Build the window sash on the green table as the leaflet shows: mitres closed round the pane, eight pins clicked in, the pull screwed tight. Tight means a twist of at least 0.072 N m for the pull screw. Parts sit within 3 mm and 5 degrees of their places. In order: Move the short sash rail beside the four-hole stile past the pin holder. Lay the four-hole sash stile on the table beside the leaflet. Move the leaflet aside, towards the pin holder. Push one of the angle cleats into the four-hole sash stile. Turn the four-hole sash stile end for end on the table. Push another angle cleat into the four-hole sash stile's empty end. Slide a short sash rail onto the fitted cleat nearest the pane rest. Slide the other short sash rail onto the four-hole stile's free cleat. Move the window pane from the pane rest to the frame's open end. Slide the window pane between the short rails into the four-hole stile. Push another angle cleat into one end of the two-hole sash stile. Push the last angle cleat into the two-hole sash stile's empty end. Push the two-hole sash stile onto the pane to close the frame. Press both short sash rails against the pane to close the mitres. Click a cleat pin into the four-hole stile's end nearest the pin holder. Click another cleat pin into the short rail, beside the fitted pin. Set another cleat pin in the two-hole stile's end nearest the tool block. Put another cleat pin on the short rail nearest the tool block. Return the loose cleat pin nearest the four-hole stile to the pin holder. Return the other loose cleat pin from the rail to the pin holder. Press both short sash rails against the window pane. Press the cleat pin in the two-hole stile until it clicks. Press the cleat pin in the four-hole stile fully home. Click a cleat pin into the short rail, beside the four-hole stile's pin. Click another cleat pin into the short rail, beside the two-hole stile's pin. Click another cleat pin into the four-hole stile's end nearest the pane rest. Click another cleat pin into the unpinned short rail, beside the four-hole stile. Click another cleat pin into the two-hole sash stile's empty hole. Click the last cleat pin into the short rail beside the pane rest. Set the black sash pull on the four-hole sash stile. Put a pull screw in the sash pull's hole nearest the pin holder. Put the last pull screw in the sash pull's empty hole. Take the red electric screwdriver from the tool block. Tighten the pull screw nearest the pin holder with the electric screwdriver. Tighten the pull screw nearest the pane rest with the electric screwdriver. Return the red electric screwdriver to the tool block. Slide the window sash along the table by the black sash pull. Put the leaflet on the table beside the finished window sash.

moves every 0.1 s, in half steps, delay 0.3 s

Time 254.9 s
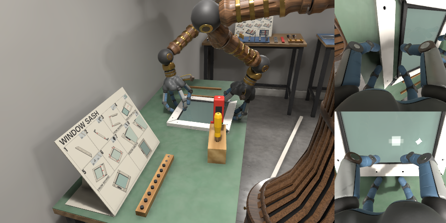C527 R511654565522597493412517456083t500448679i551500679m500551679r449500679e575538621 L575653543459590515416469455083t500551679i552500679m500448678r448500679e537528484

hold
hold
L490500503e495504482
L478500505e492506470
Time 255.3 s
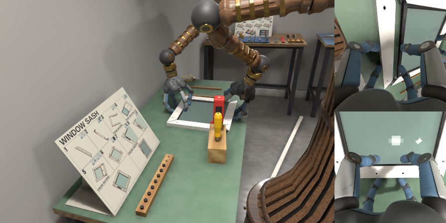C527 R512655565521597493411516457084t500448679i551500679m500552679r448501679e575537621 L575653543459590515416469455083t500551679i552500679m500448678r448500679e537528484

Rr501498500 L476498507e492506468
L478498505e494508472
Rr502498500 L484500505m499500501e495504480
L488500503
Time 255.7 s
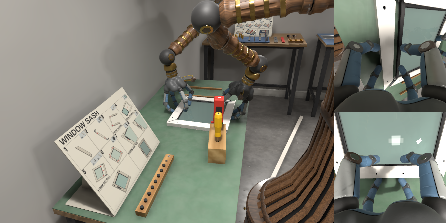C527 R512654565521597493411516457084t500448679i551500679m500552679r447501679e575537621 L573653544459590515416469455084t500551679i552500679m500448679r448500679e537529481

L490498503
Rm501499500 L490498503
Rr502498500 L490498503m500501499
L490500503
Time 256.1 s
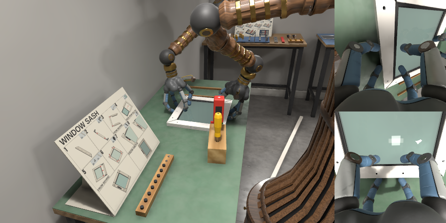C527 R512655565521597493411516457084t500448679i551500679m500552679r448501679e575537621 L569654545459590515416469455084t500551679i552500679m500448679r448500679e536530478

hold
Rr502498500 Li498502500
Rm500499500 Li497503500
Lm498502500
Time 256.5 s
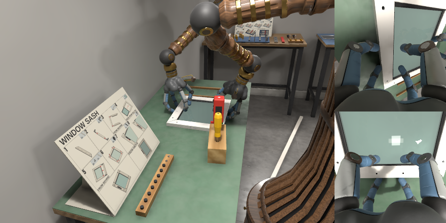C527 R512655565521597493411516457084t500448679i551500679m500552679r448500679e575537621 L567653546459590515416469455085t500551679i553498679m501447679r448500679e536529477

Rr502498500
L494498500i496504499m498503499
L492498502
Lm497504499
Li495505499
Rm501499500 Lm496504500
